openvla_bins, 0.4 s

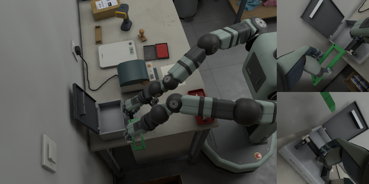R -38 102 1189, -14 51 85, -96 14 -24, 13, tips 12 25 104, 18 50 105, 4 50 105, -11 49 102. L -7 171 1031, 9 50 86, 99 -16 -1, 43, tips 14 -12 105, 17 -68 105, 4 -68 106, -11 -67 102. Base. Camera 1153, -8 -50 -86

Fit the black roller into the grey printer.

129 132 135 126 128 128 2 128 128 128 128 128 128 128 128 128 128 128 128 128 128 128 128 128 128 88 128 128 128 128 128 128 128 128 128 128 128 128 128 128 128
